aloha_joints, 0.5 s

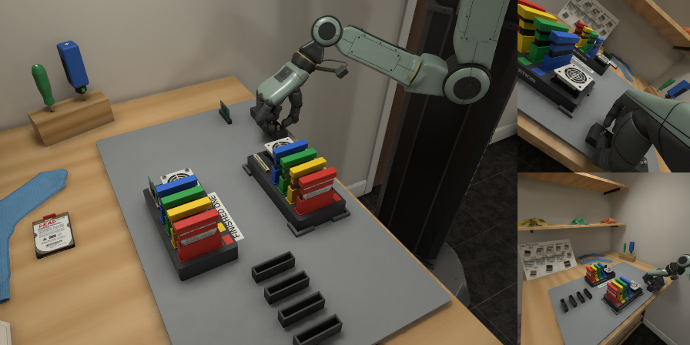R joints 64 -12 122 25 -79 -39, 336 -291 37, 5 -2 -100, 92 -39 5, 9, tips 22 36 128, 24 76 130, 8 52 89, -13 48 80. Torso joints 721. Base. Camera 1049 238 649, -58 -48 -65, -64 77 0
[1.118, -0.213, 2.131, 0.443, -1.374, -0.682, 0.08, 0.022, 0.036, 0.128, 0.024, 0.076, 0.130, 0.008, 0.052, 0.089, -0.013, 0.048, 0.080, 0.721, 0.000, 0.000, 0.000]

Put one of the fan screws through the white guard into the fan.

[1.116, -0.214, 2.120, 0.443, -1.361, -0.686, 0.01, 0.022, 0.040, 0.128, 0.025, 0.068, 0.130, 0.008, 0.052, 0.090, -0.013, 0.049, 0.080, 0.721, 0.000, 0.000, 0.000]
